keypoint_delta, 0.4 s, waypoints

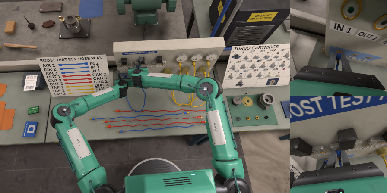R -45 1062 624, -5 66 75, 100 0 7, 19. L -130 1188 617, 5 65 75, 99 -12 5, 19. Base. Camera 1270, 0 93 37, 100 0 0

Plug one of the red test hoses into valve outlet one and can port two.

R503487484500500500500500500 L499486484500500500500500500 B500500500
